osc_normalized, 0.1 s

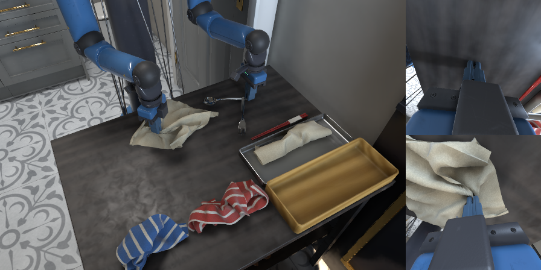R 418 -109 23, 0 0 -100, 63 -78 0, 2. L 417 260 14, 0 0 -100, 100 -1 0, 5. Base. Camera 1104 -284 790, -58 30 -76, 46 89 -1

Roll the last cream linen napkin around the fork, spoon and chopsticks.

[0.017, -0.032, 0.000, 0.001, 0.000, -0.073, 0.92, 0.000, 0.000, 0.000, 0.000, 0.000, 0.000, 0.85, 0.000, 0.000, 0.000]
